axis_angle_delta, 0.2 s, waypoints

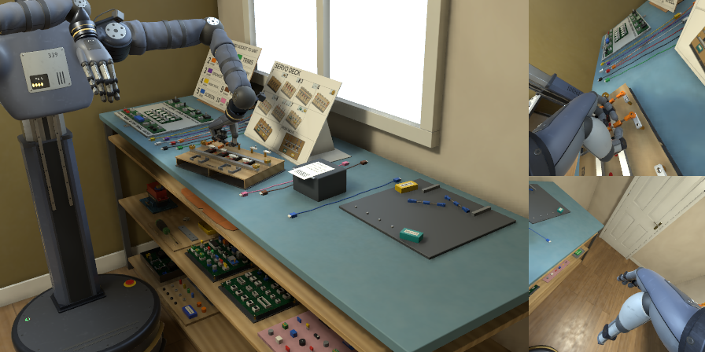R 435 73 1168, 0 0 -100, 100 0 0, 96, tips 15 -12 123, 21 106 124, 4 106 125, -13 107 122, -28 104 102. L 235 506 856, -4 0 -100, 96 29 -4, 6, tips 18 -31 107, 19 -60 107, 7 -44 65, -10 -42 57, -22 -41 52. Base. Camera 1892 -352 1544, -79 47 -40, 53 84 -5

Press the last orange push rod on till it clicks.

right position: 0.0 0.0 0.0; thumb: 0.0 0.0 0.0
left position: 0.0 0.0 0.0; gripper: 0.7; thumb: 0.0 0.0 -0.1; index: -0.1 -0.2 0.1; middle: 0.0 0.0 0.6; ring: 0.0 0.1 0.3; little: 0.1 0.2 0.5
base: 0.0 0.0 0.0
